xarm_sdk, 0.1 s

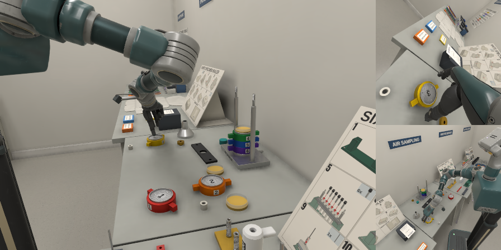R 449 33 64, 15 -10 -98, 55 83 0, 96, tips 15 -10 123, 24 103 125, 6 104 125, -10 40 66, -22 39 59. Base. Camera -11 -833 388, 56 77 -31, 80 -60 -5
arm.set_servo_cartesian([449.1, 33.4, 64.5, -179.9, 10.2, 146.5])
arm.set_gripper_position(850)
arm.move_thumb(14.8, -9.9, 123.5)
arm.move_index(24.0, 103.4, 125.1)
arm.move_middle(6.1, 103.6, 125.4)
arm.move_ring(-10.1, 40.4, 65.8)
arm.move_little(-21.6, 39.2, 59.1)
base.move(0.0, 0.0, 0.0)

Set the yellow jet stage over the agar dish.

arm.set_servo_cartesian([447.8, 36.4, 63.1, -180.1, 10.2, 146.8])
arm.move_thumb(14.8, -10.0, 123.4)
arm.move_index(23.9, 103.4, 125.3)
arm.move_middle(6.1, 103.8, 125.4)
arm.move_ring(-10.2, 40.3, 65.1)
arm.move_little(-21.3, 39.2, 58.4)
base.move(-0.1, 0.0, 0.0)
